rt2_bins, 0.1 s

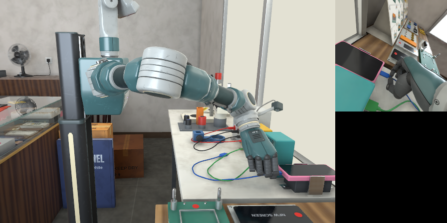R 543 -376 34, 21 -1 -98, -1 -100 0, 0, tips 18 37 107, 19 53 109, 6 43 75, -10 40 66, -21 39 60. Base. Camera 233 -969 358, 5 97 -22, 100 -5 1

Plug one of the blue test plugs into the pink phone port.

0 128 128 128 128 128 128 255 128 129 128 129 127 128 128 128 126 128 128 127 128 128 127 128 128 128
